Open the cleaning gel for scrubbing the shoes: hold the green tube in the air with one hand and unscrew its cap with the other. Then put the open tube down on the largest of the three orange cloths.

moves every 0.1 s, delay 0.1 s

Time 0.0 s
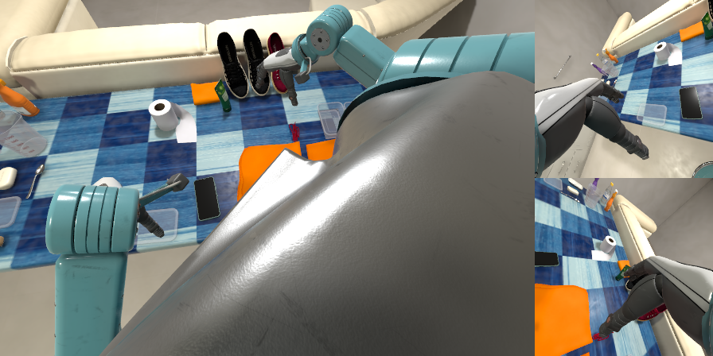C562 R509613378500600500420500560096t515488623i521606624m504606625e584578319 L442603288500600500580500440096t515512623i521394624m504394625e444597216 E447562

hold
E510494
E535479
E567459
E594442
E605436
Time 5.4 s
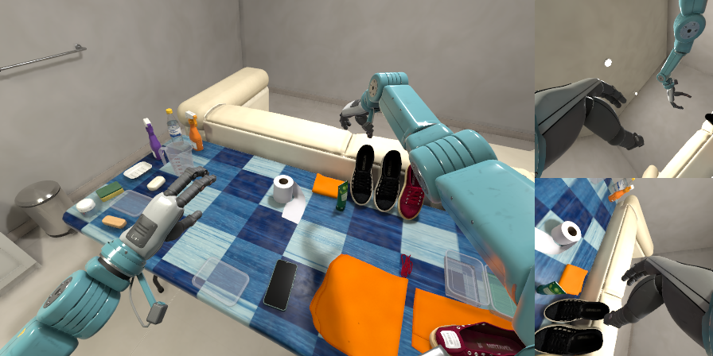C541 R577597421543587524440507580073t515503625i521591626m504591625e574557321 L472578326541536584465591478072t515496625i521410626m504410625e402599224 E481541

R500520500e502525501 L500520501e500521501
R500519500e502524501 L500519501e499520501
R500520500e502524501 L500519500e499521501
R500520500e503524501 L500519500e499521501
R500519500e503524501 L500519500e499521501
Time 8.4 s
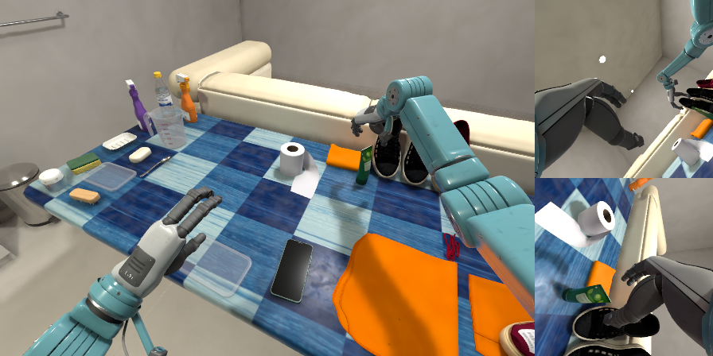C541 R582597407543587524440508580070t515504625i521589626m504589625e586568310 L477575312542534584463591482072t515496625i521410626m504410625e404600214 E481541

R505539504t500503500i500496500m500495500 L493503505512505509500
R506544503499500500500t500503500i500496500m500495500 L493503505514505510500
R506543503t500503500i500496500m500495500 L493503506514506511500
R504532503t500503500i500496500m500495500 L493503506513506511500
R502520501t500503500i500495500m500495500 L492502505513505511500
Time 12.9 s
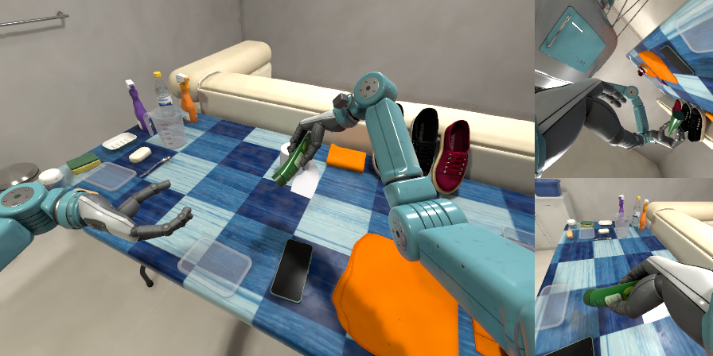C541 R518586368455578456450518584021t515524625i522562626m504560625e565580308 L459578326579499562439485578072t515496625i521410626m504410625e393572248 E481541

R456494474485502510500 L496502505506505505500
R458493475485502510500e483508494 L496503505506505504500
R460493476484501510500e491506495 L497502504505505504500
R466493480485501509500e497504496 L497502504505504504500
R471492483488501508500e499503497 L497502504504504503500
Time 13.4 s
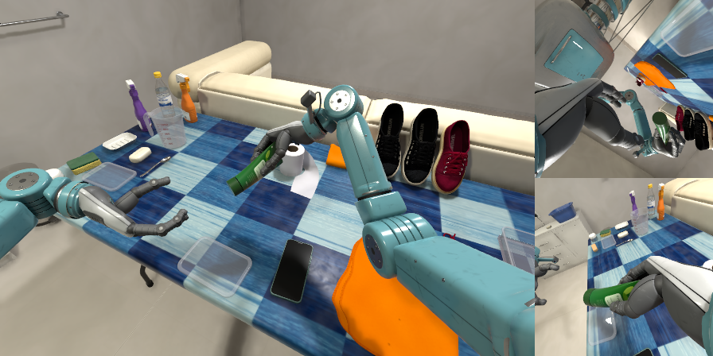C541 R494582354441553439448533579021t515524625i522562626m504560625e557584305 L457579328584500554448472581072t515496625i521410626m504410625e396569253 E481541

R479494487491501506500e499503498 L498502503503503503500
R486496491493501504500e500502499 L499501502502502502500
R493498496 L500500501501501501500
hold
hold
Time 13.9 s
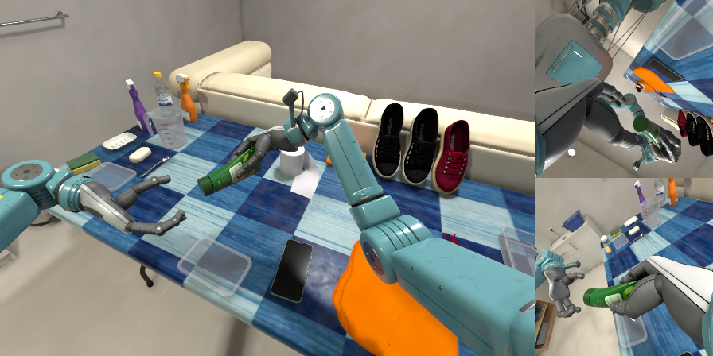C541 R486579349437540434446538575021t515524625i522562626m504560625e557585304 L456580329587501550453467582072t515496625i521410626m504410625e397568255 E481541

L504501503501500499500t500498500i500502500m500503500
L510502506501500498500t500496500i500504500m500505500
L517502508502499496500t500496500i500504500m500505500
L522502510502498496500t500496500i500504500m500505500
L523502512t500496500i500504500m500505500
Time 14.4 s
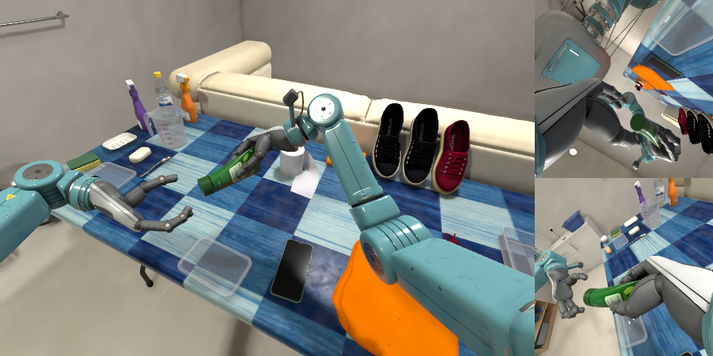C541 R486579349437540434446538575021t515524625i522562626m504560625e557585304 L461581332586496551451467581064t515493625i521413626m504415625e401570258 E481541

L522501513501500499500t500496500i500504500m500505500
L517500510t500496500i500504500m500505500
L511500506t500496500i500505500m500505500
L505500502t500496500i500505500m500505500
Rt505524493i498483494 Lt500496500i500505500m500505500
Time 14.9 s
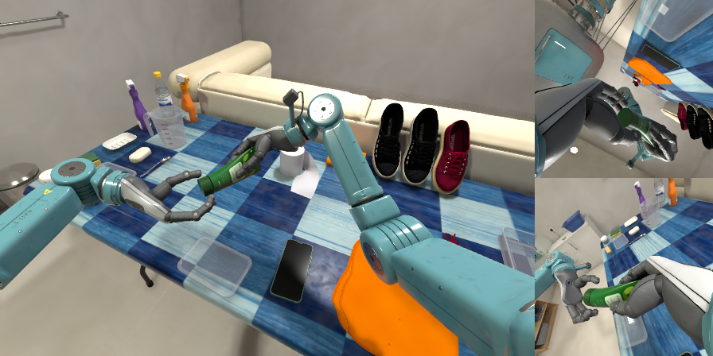C541 R486579349437540434446538575021t515524625i522562626m504560625e557585304 L471581337586494551450467580051t515487625i521420626m505422625e407570263 E481541

Lt500496500i500505500m500505500
Lt500496500i500506500m500505500
Lt500496500i500506500m500505500
Lt500496500i500506500m500505500
Rt502523493 Lt500495500i500506500m499505500
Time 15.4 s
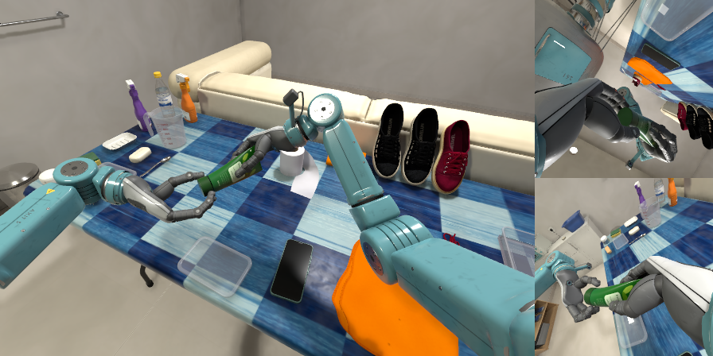C541 R486579349437540434446538575021t517525625i521562626m504559625e557585304 L471581337586494551450467580038t515482625i521429626m505430625e407570262 E481541

Lt499500500i500506500m499500500
Lt500493499i500505499m500503499
Lt502477495i499513496m501508497
Lt503469491i499517494m501511496
Rt501523493
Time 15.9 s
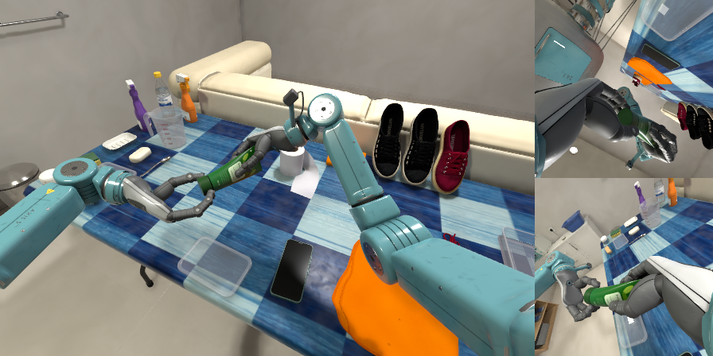C541 R486579349437540434446538575021t517525625i521562626m504559625e557585304 L471581337586494551450467580032t516479624i521433625m504432625e407570262 E481541

Lt502471491i499518494m500512496
hold
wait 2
Rt500523493 Lt501485497i500510498m501506498
Lt500500499i501500500m501500500
Lt500501500i500499500m500499500
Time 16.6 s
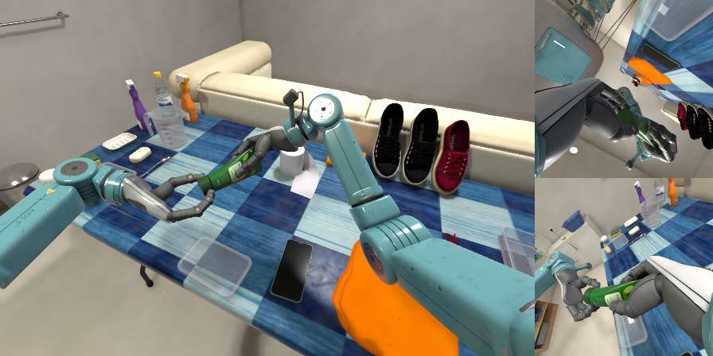C541 R486579349437540434446538575021t516525625i521562626m504560625e557585304 L471581337586494551450467580032t516479624i521433626m504431626e407570262 E481541

Lt500501500i499499500m500499500
Lt500501500i499498500m499498500
Lt500502500i500497500m500497500
Lt500506500i500490500m500491500
Lt500504500m500493499
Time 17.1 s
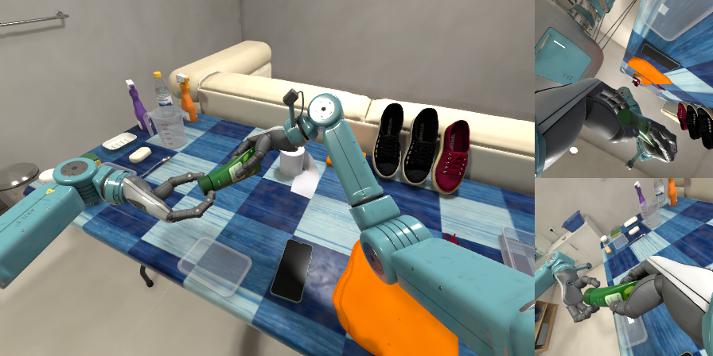C541 R486579349437540434446538575021t515525624i521562626m504560625e557585304 L471581337586494551450467580039t515482624i521429626m503427626e407570262 E481541

Lt500502500i500494499
Li500499500m500499500
hold
Lm501500500
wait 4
Lt500495500i500506499m500505500
L500500499500500499500
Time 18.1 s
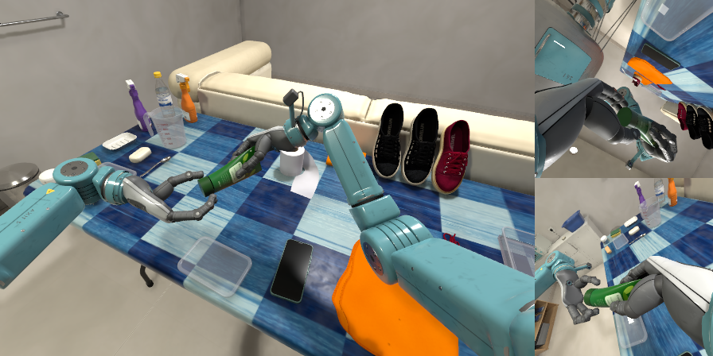C541 R486579349437540434446538575021t515525624i521562626m504560625e557585304 L471581337586494551450467580049t515485624i521422626m504422625e407570262 E481541

L500499498t500495500i500506500
L500499498501499499500t500496500i500504500m500505500
Lt500496500i500504500
Lt500501500i501500500m500505500
Lm500505500
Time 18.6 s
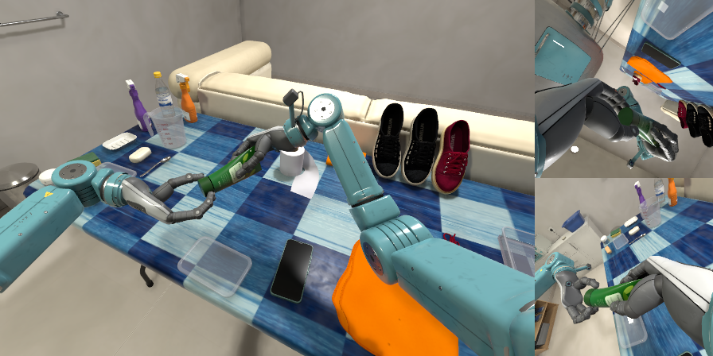C541 R486579349437540434446538575021t515525624i521562626m504560625e557585304 L471581336585492552449467579036t515480625i521429625m504429625e406571261 E481541

Lt500492498i500505499m500501499
Lt502475494i499515496m500505498
Lt502469491i499518495m500507497
Lt502472492m500509497
Li499518495m500510497
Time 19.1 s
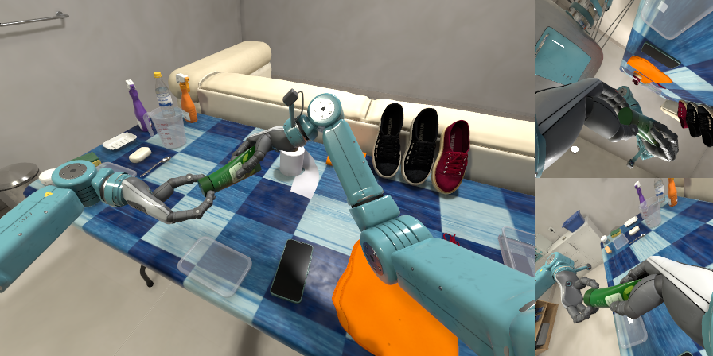C541 R486579349437540434446538575021t515525624i521562626m504560625e557585304 L471581337585492552449467579032t516477624i521430625m504430625e406571261 E481541

hold
Lt502473492
hold
hold
Rt503532489i499476490m501489495 L500500500494501496500
Rt504539484i499471487m501487494 L500500500488502493500
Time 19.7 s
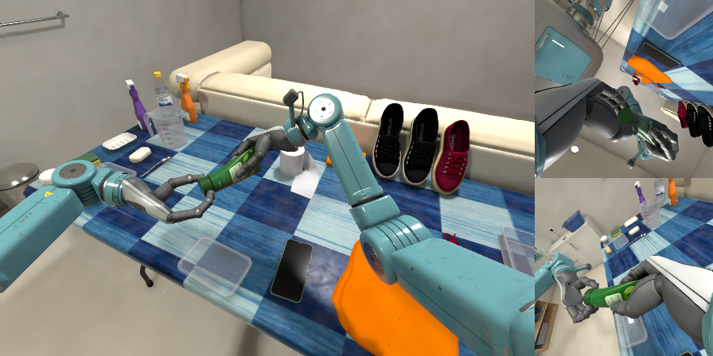C541 R486579349437540434446538575021t515525624i520562626m504560625e557585304 L471581337585492552449471581032t515478624i521431625m504431625e407571262 E481541

Rt504541483i499470486m501486493 L501500500482502489500
Ri500470486 L501499500478502487500t504470490i499518494
Rt504541482 L500500500479502488500t507467489i499520494m501512496
L500500500482501489500t510463486i499522492m500514495
L501500500484501490500t512462485i499522492m500515494
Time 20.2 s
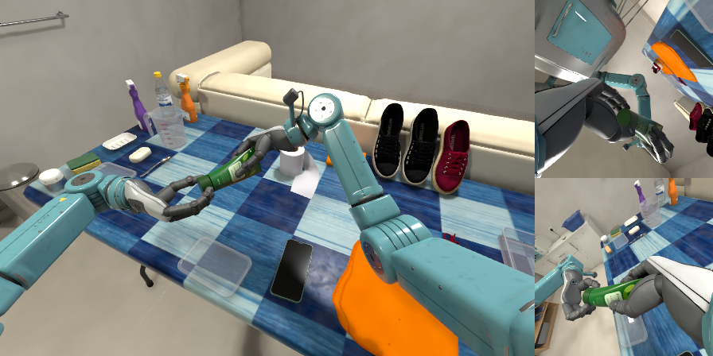C541 R486579349437540434446539575020t518526624i520563626m504559625e557585304 L470581336586493551449510586031t509477624i521433625m505430625e414573265 E481541

Rt500540483i499468485 L501500500484501490500t513461485
L501499500484502490500
L501499500484502490500
Rt496539483i499467484m500488494 L501499500484501490500t515461484
L501500500483501490500
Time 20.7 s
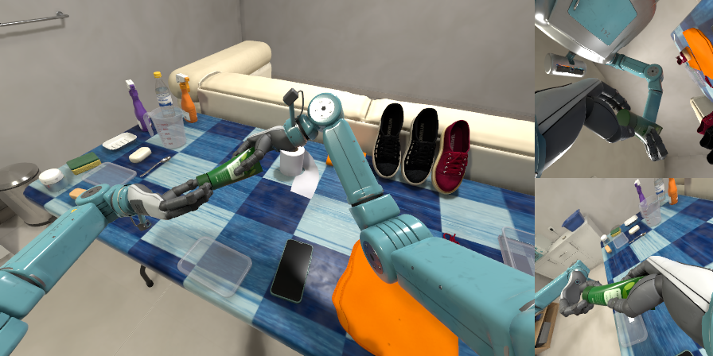C541 R486579349437540433446539574019t522526624i520563627m504558625e557585305 L470580336586492551456542579030t507478624i522435624m504429625e418575265 E481541

Rt494539483i499467484 L501500500483501489500t517460484i498519493
L501500501483502489500
Rt491539483 L501500501483502490500
L501499501483501490500
L500500501483500490500t498480490i500512495m501515496
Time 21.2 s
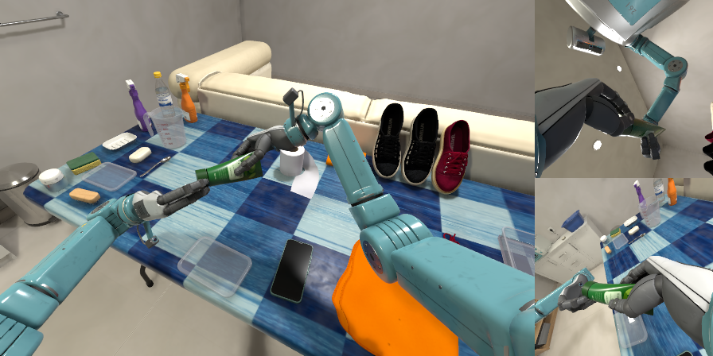C541 R486579350436540434447539575019t518526624i520563627m503558625e557585304 L471580336586492550470571564000t523453617i520445621m504437622e420580263 E481541

L499501501484500491500t497485493i500515494
Rt495540483i499469486 L499501502486501492500t498485493i500516494m500510498
L499501502489500494500t499483491i499518493m500511497
Lt499482490
hold
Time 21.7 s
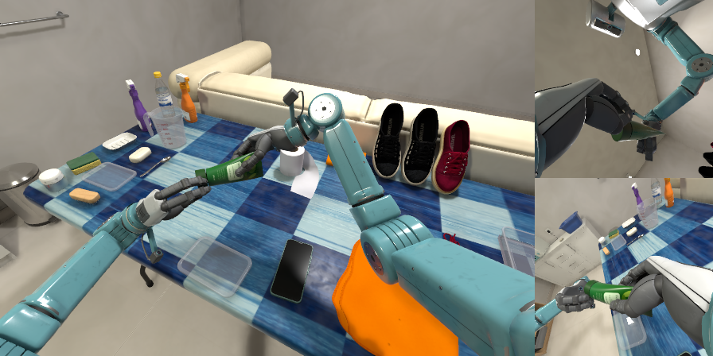C541 R486579350435541436448538576019t516526625i521563627m503558625e557585304 L471580336586491550481586548000t520452618i523445623m505442623e420585259 E481541

Lt500482490i497518491
R500500500500500500500 L500500500500500500500
Lt500484490i497517492
Ri498468485 Lt501487491i495514492
Lt502491493i495508496
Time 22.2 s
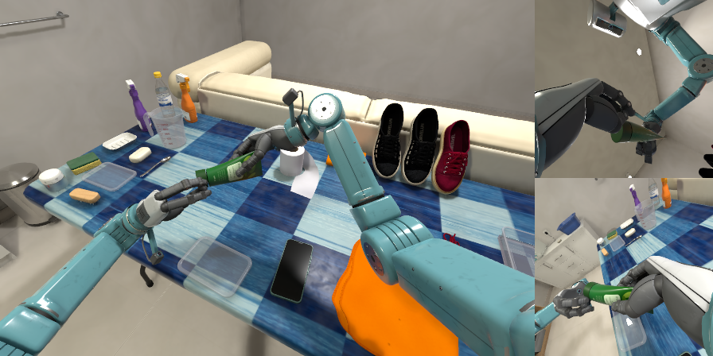C541 R486579351434541437450538577020t513526625i522562626m503559625e557585304 L471580335586491550481586548000t516444613i524454619m505444622e420585259 E481541

Lt501494496i497503499
Lt501499499i499503500m500505498
Lt500505502i499499501m500503499
Lt498520510i500490507m499495503
Lt498519509i501492506
Rt501540483 Li501496504
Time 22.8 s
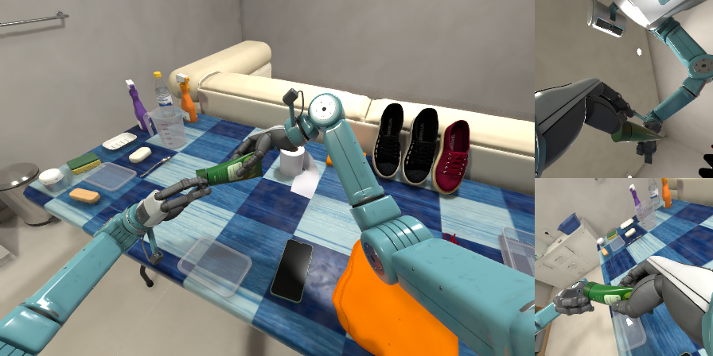C541 R486579351434541437450538577020t511526625i521562626m503559625e557585304 L471580335586491550481586548000t514451618i523445627m504440625e420585259 E481541

Rt502537485i499471487 L498501501t499519505i500495501
Rt503534487i499474488m502489495 L490501497t497526505i500490500m500494500
Rt502531489i499476490m502491496 L481502492501499501500t497533504i499483500m500489500
Rt502529490i501478491m501492496 L479502490506499504500t497536501i500480499m500485500
Rt505527491i501480492m500492496 L483501491511499507500t499530498i499480499m500483500
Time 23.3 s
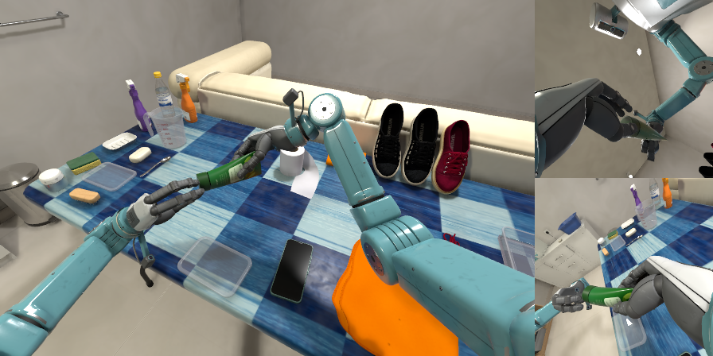C541 R486579350435541436449538577019t507526624i520559626m505560625e557585304 L465581332586491550479584550041t514486624i523430627m504429625e416585256 E481541

Rt508525493i500482493 L488500495514499509500t500514499i499481499m500482500
Rt510524493i498483493m500489496 L492500497515498510500t500503500i499486499m500486500
Rt511524493i500484493m500490496 L494500498515498511500t501496502i499492499
R500499500500499500500t510524493 L495500498515499511500i499497499
R499499499503494500500t509524493m500491496 L496500499515499511500
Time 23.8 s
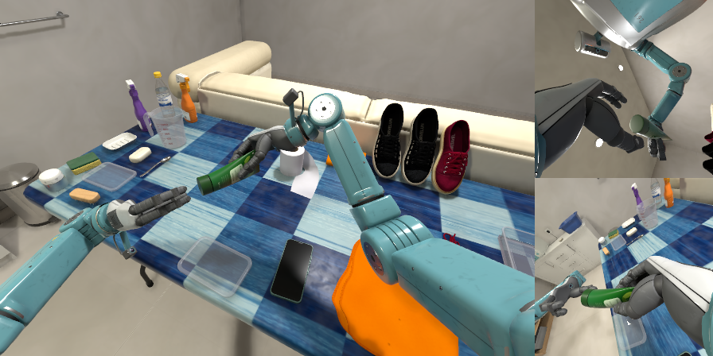C541 R486579350436541435448538576019t509525624i522559626m505560625e557585305 L460581330586494551464562569073t515498624i522410626m504410626e411581258 E481541

R498498499507489500500 L497500499515499510500
R497497498508487501500 L497499500516499510500
R497497498507488501500t508524494m500492497 L497499500516499510500
R499498499505492500500 L498499500515499511500
Rt509524493 L498499500515499511500
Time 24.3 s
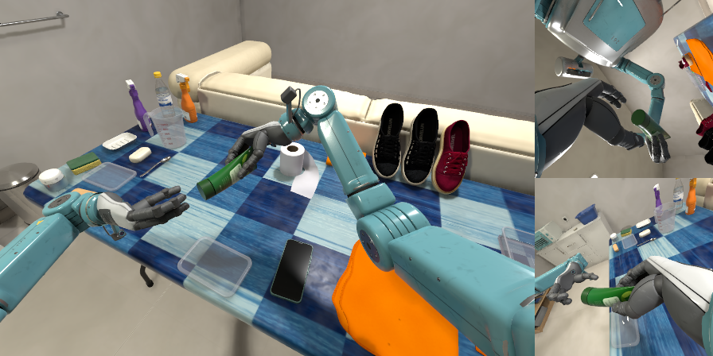C541 R485579349449549429433529569020t512525625i523559626m505559625e555580308 L459581330586495551453532582072t515497625i521410625m504410626e408576259 E481541

L498499500515500510500
L498500500515500510500
L498499501515499510500
L497499500515499510500
Ri497482493m500495497 L497499499515500511500
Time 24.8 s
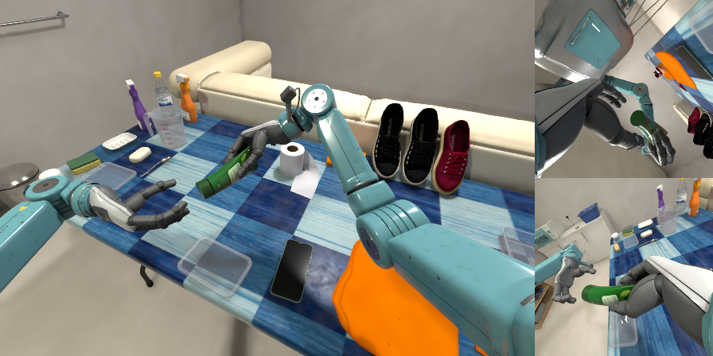C541 R485579349449549429433529568020t515524625i523560626m505558625e555580308 L458580330586497551449498586072t515497625i521410625m504410626e404572258 E481541

L497499499515500511500
L497500500514500509500
Ri499482493m500495498 L497500499512500508500
L497500499509500506500
L498500499506500504500
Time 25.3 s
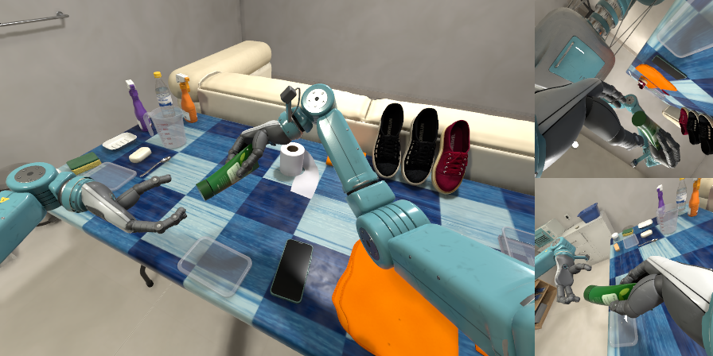C541 R486579349449549429433529568020t516525625i520561626m504558625e555580308 L456580330586499550452469582072t515497625i521410625m504410626e399570256 E481541

L499500500
hold
hold
hold
L504500501501499498500t500496500i500505500m500505500
L509501502502497496500
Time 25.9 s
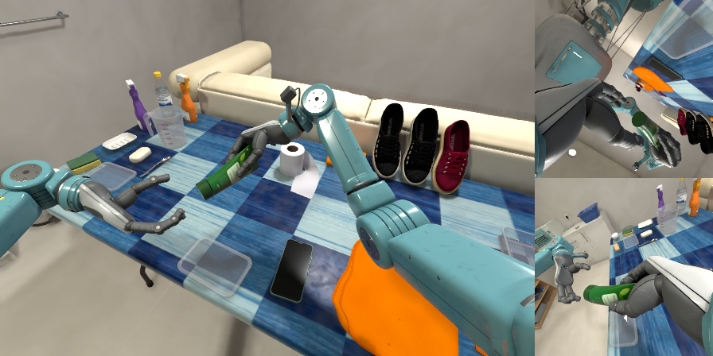C541 R486579349449549429433529568020t516525625i520561626m504558625e555580308 L456580330586498551451467581070t515496625i521411625m504411626e399570255 E481541

Rt502524493 L515502502503496494500t500496500i500505500m500505500
L518502503504495493500t500496500i500505500m500505500
L523502506503496495500t500496500i500505500m500505500
L525502508502498498500t500496500i500505500m500505500
L521501508501499499500t500496500i500505500m500505500
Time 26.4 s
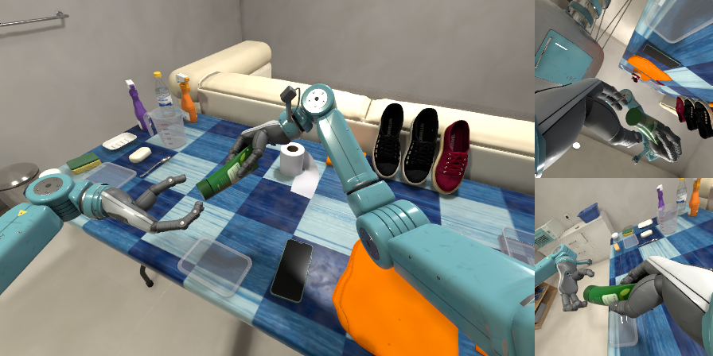C541 R485579349449549429433529568020t515525625i520561626m504558625e555580308 L467581333582488556443467576056t515490625i521419625m504419626e403576255 E481541

L513500506t500496500i500505500m500506500
Lt500496500i500505500m500506500
L501499501t500496500i500505500m500506500
Lt500496500i500505500m500506500
Lt500495500i500505500m500506500
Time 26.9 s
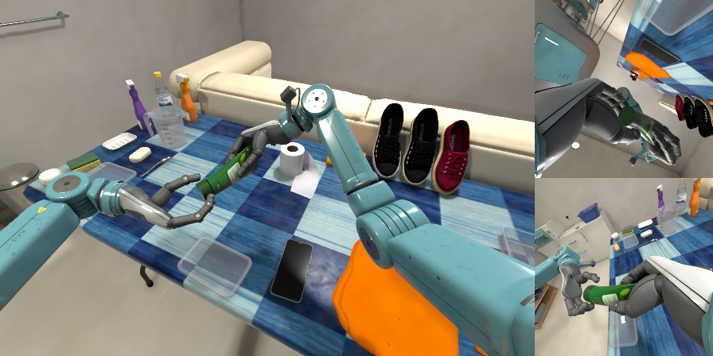C541 R485579349449549429433529568020t515525625i520561626m504558625e555580308 L470581335582487556443467575042t515484625i521427625m504428626e405576256 E481541

Lt500495500i500505500m500506500
Lt500495500i500505500m500506500
L500500500t500499500i500501500m500501500
Lt501485497i500509498m500505498
Lt502470491i499518494m501510495
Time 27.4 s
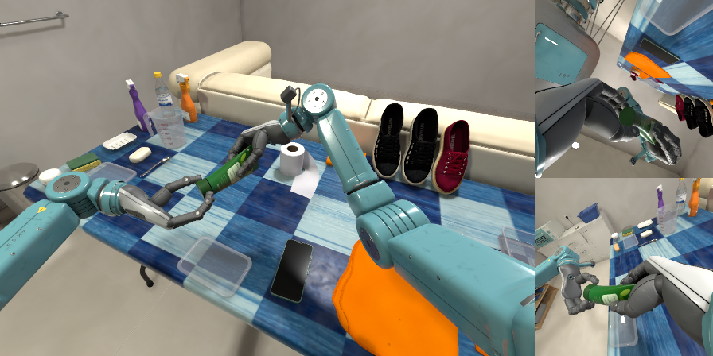C541 R486579349449549429433529569020t515525625i520561626m504558625e555580308 L470580335582487556443467575034t515481625i521430626m504433626e405576256 E481541

Lt504460485i499525491m501514494
hold
Lt504461485i499527490m501515494
hold
hold
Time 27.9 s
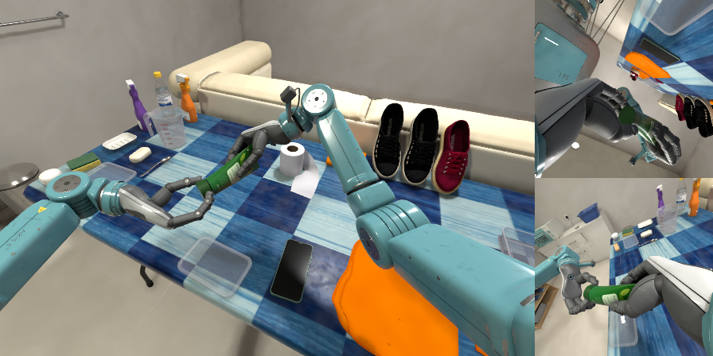C541 R485579349449549429433529569020t515525625i520561626m504558625e555580308 L470581335582487556443467575030t515478624i523431625m504434625e405576256 E481541

hold
Rt503534487i500476489m500492496 L500500500495501496500
Rt504541482i499471486m501490495 L500500500488502492500
R500500500t505542481i501470486m501489495 L500500500482502488500
L500500500479503486500
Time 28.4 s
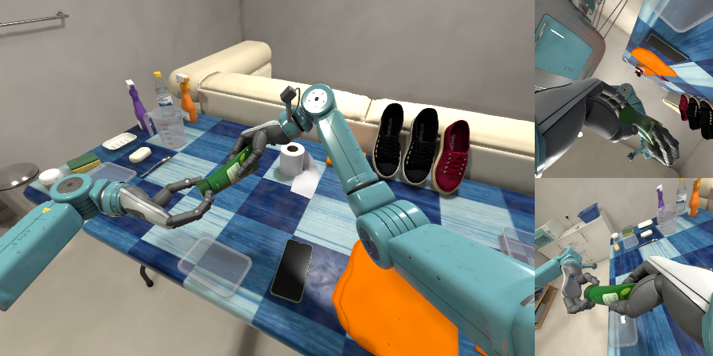C541 R486579349449549429433529569018t517526625i520561626m505558625e555580308 L470580335581487557442486580030t512478624i524432625m505433625e407577258 E481541

Rt502541482 L500500500479503486500t509462485
L501500500481503486500
Ri499468484 L501500500481503487500t513461485m500516494
L501500500481503487500
Rt498539483i499467484 L501500500481502487500t516461484m500517493
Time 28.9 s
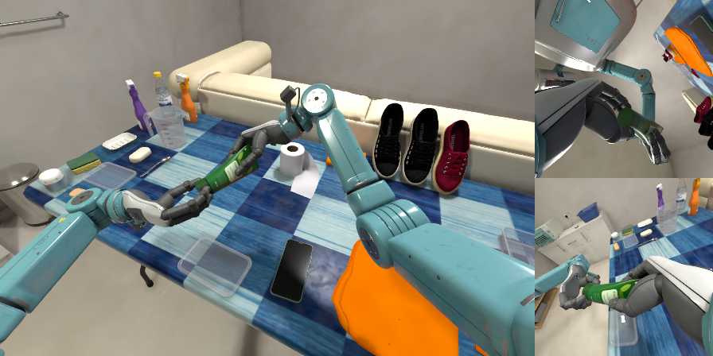C541 R486579349449549429433530568018t521527624i520562627m505557625e555580308 L470580335582488556448529581030t507478623i524434625m505432626e413580260 E481541

L501500500481502487500t518460484
Rt495539482 L501500500481503487500
L501500501480503486500t521460484
Rt492538483i499466483 L501500501480503486500
Rt491537483i499467484 L501500501480503486500t522459483m499518493
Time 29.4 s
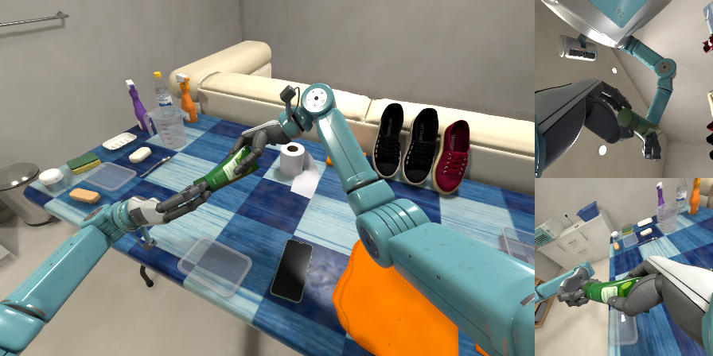C541 R486579349450549429433531568016t524529624i520564627m505556625e555579308 L470580335582488556463565567030t507478624i524435625m505432626e417584258 E481541

L502501500478503485500
Rt491537483i499465483 L502501500477503485500
Rt497539483i498468484 L501500500485502490500t505461484i496527489m501512495
Lt498462485i497528489
Rt504541483i498471486m500488495 Lt494464486m501509496
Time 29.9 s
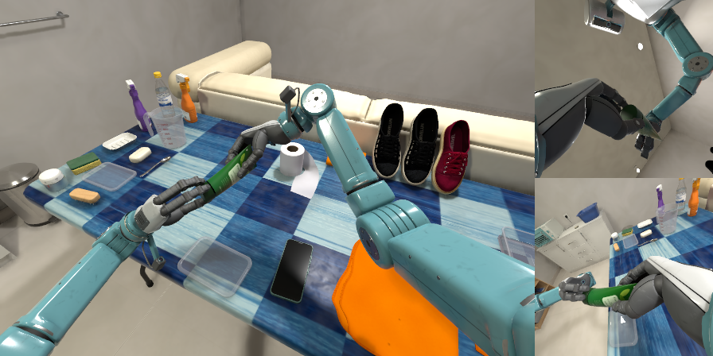C541 R485579349449549430434529569018t511526624i521559626m505559625e555580308 L470580335582488557481587546026t532476623i518431625m503438624e418590254 E481541

Lt491465486
R500499500500499501500t505539484i498474487m500489495 L499500500499500499500t489467488i500525491m502508497
R500499499503498503500t504532489i499479491m500492497 L499500501494501496500t487474493i500520494m502505498
R501499499507498505500t504527492i499482493m500493498 L499500501487502492500t486479495i500517495m502504498
R501498498511498508500t504524493i497485494m500495499 L500500500481503487500t487482496i501516496
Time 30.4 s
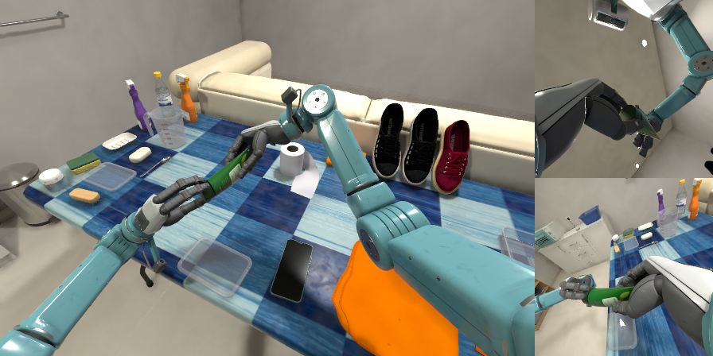C541 R485578350447551432432523570018t510525625i526558626m505559625e555581307 L470580335582489557487592537030t523477624i520430626m503435625e418591252 E481541

R501498497514497509500t504522494i494487494 L500500500477503484500t492484496i500514496m501506498
R501498497515497510500t505520495i497487495m500496498 L500499501475503482500t495485497i499512497
R501499497516497510500t504518495 L500499501475503482500t499485497
R501499498516497510500t503517496i500487496m500497499 L500500500475504482500t500490498i499506498m501505498e497511480
R501498498515497510500 L500500500475504482500t501489498
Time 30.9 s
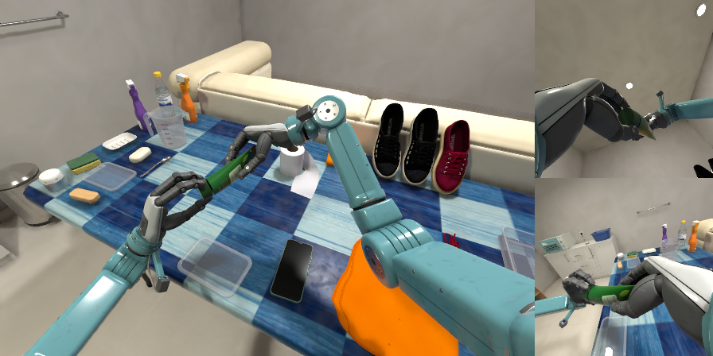C541 R486577349440558445428491569020t514525625i521561626m504558625e558588302 L470580335582489556518598493032t514480625i521433625m504434626e418598242 E481541

R501499497515497510500t501516496 L500500501474504483500t501490498i499505499m501504499
R501499497515497510500 L501500501474503483500
R501499497515497510500 L500500500475503482500t502489498i499504499
R501499497515497510500m500498499e504508492 L500500500475503482500t502488498i499505499
R501499497515497510500t502515497e509507493 L501500501475504483500t502489498i499504499
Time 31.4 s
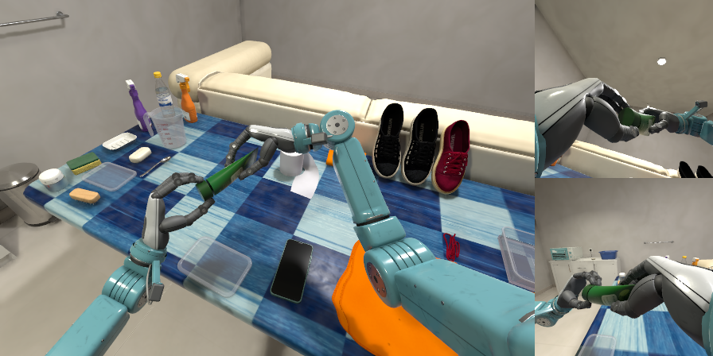C541 R486577349431559459430459559020t514525625i522561626m504558626e559593297 L470580335582489556545573449033t515481625i521433625m504434625e418603230 E481541

R502500497515497510500 L501500501475504483500
R501501498515497509500i499488496 L501501500474503483500
R501500498516497509500 L500500500474503483500t502487498i500506499m500504499
R501500497515498510500e502506493 L501500501475504483500t502486498
R501500497515498510500e505505494 L501500501475504482500t502487498i500505499
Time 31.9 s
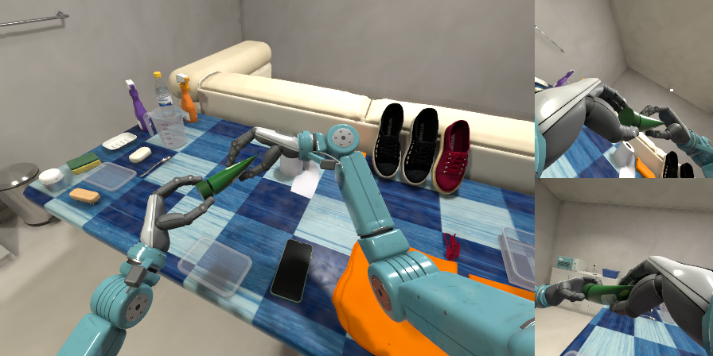C541 R487576348422556472438433540020t515524625i522560626m504558625e561596293 L470580335582489556556524421033t515481624i521433625m504434625e425608222 E481541

R501501497515497510500 L501500500475504482500t502489499
R501501497515497510500e501503496 L501500500475504483500e527505500
R501501498516497510500e504501497 L501500501474504483500t503487498i499506499e511500507
R501502498516498509500 L501500501474504483500t503486497i499506498e495496512
R501502498515498509500e499501498 L501499501475503483500e482493516
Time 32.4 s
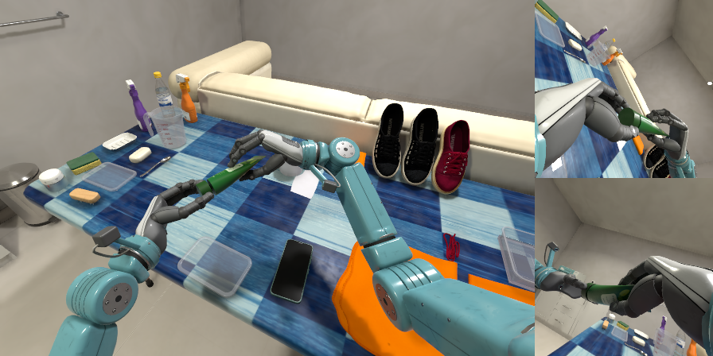C541 R487576347413546484451414516020t516524625i522560626m504558625e561598291 L470581335583488555549467419033t515480625i521432625m504433626e433610223 E481541

R500502498515497509500e501500500 L501499501475504483500t503488498e473489519
R501503498516497509500 L501499501474504482500t503488498m500506499e475488520
R501503498516497510500e497499502 L500499500474504482500t503489499
R500503498515497510500e499497503 L501499500475504482500t503488498m501506498e486488520
R501503498515498509500 L501499501475504482500t502489498i499507499e484485520
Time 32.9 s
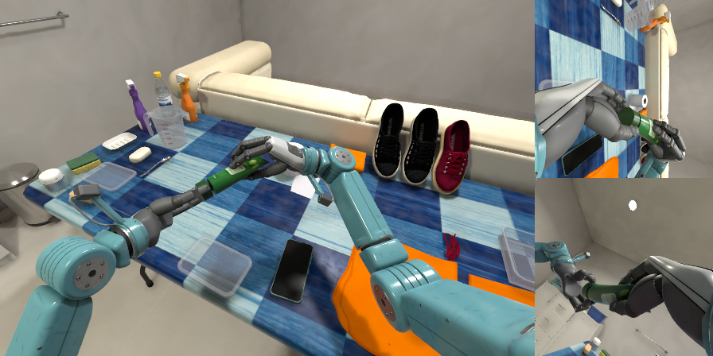C541 R488576347406533491469406489020t516524625i522561626m504558625e561598292 L470581335582488556526421444033t516480625i521431625m504433626e423605233 E481541

R500504498516498509500e497495505 L500499501475504483500t502488497
R500504498516497509500e499494508 L500499500475504483500t502489498
R503503500515497508500e498493509 L501499500476504483500t501489498i499509498
R504502501513498507500 L501499501479503485500t500489498
R503501501510499506500 L501499501484503489500e495491512
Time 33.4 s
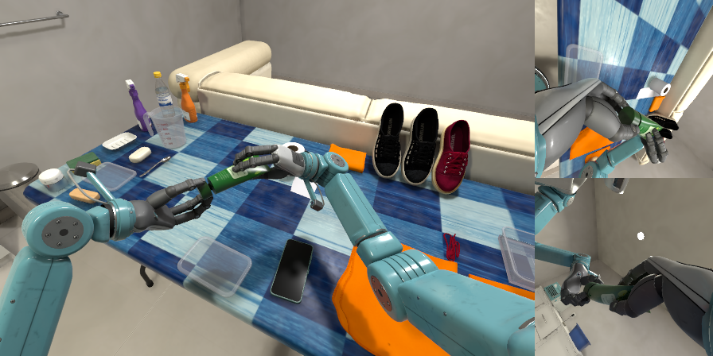C541 R489576346402518494486408462020t516524625i522561626m504558625e559595295 L470581335582487556496401484032t517479624i521431626m504433626e421599242 E481541

R502501501507499504500 L500500500488502492500
R501501501 L499500500494501496500t499491498i500508498
R500500500502500500500 Lt499492499i500507499m500505499
R500500500 L500500500500500500500
Li499506499
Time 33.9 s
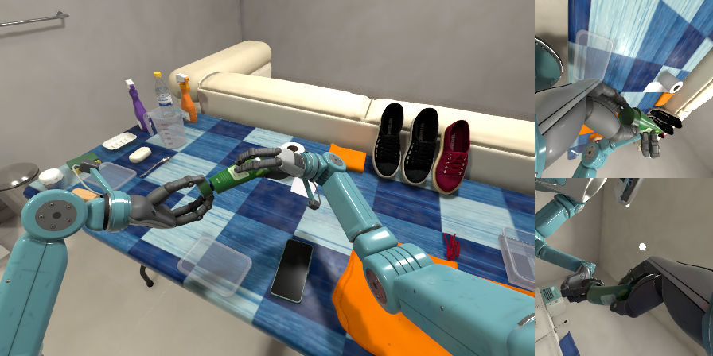C541 R490576347401514495489411456020t515525625i522560626m504558625e558594296 L470580335582487556488401495033t516480625i521431626m504433626e419597244 E481541

hold
hold
hold
hold
hold
